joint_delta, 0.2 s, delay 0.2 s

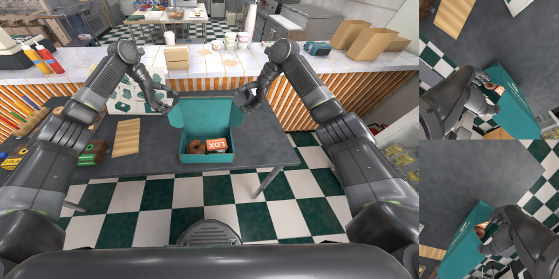R joints 73 27 -47 65 78 -102 122, 581 -143 288, 0 85 -53, 0 -53 -85, 69, tips 15 5 124, 21 89 125, 4 89 125, -12 90 122, -28 92 108. L joints 74 28 -50 63 80 -101 119, 584 153 287, -1 -85 -53, -1 -53 85, 69, tips 15 -5 124, 21 -89 126, 4 -89 125, -12 -89 122, -28 -91 109. Torso joints 371. Base. Head -1 51. Camera 71 -2 657, 62 -1 -78, -2 -100 0

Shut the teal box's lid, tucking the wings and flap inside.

R446515486655477559598501t500500500i500500500m500500500r500500500l500500500 L445517492659475559600501t500500500i500500500m500499500r500500500l500500500 T499 B500500500 E501500
